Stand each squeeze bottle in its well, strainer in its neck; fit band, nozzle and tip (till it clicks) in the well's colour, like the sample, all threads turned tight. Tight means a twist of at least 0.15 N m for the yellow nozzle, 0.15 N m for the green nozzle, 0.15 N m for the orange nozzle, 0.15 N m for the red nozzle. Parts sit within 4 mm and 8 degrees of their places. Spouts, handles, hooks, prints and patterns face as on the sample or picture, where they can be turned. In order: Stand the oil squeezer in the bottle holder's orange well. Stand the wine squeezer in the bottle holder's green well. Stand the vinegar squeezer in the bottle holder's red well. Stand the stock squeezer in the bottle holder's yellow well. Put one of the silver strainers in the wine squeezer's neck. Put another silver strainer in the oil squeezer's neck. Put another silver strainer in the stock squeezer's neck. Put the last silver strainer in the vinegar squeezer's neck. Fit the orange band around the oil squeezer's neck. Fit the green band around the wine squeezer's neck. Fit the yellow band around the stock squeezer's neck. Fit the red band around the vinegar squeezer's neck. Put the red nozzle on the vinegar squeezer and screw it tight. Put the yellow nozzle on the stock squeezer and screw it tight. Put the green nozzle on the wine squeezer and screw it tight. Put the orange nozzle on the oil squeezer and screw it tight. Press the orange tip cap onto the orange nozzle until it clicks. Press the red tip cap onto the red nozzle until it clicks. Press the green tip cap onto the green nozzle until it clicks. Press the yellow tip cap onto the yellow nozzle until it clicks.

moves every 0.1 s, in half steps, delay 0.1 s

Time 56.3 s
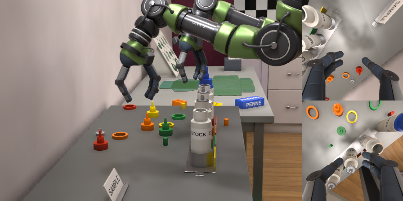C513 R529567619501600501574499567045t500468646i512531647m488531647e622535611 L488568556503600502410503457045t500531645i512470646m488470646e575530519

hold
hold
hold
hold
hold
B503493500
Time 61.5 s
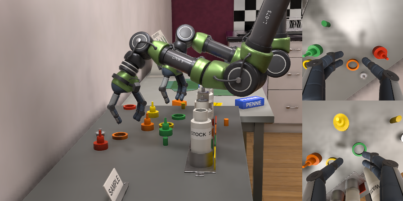C513 R516596667501600501575499566045t500468646i512531647m488531647e610564658 L476596603503600502410503456045t500531645i512470646m488470646e562558567

L414516569498462501500
L399528582498452501500
L394536584498448501500
L409538572500456502500
L430538555500468502500
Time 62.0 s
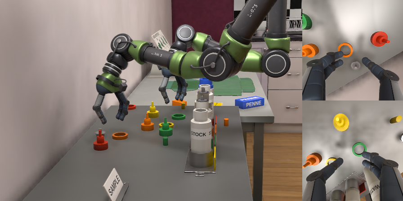C513 R516597667501600501575498566045t500468646i512531647m488531647e610564658 L458601617503600502424503435045t500531645i512470646m488470646e541543582

L461532533500482502500
L481520516
hold
hold
hold
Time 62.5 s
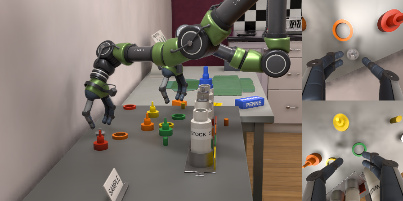C513 R516597667501600501575499566045t500468646i512531647m488531647e610564658 L451605622502600501432502427045t500531645i512470646m488470646e534535588

hold
hold
L500516498500498500500
L500532498
L500542498t500497500i500502500m500502500
L503540497i500503500m500503500
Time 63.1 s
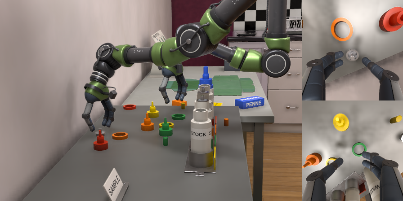C513 R516597667501600501575499566045t500468646i512531647m488531647e610564658 L451609622502600501433502426044t500531645i512470646m488470646e532533588

L502528499t500495500i500505500m500505500
L502516499t500495500i500505500m500505500
Lt500495500i500505500m500505500
Lt500495500i500505500m500505500
Lt500500501i500505500m500505500
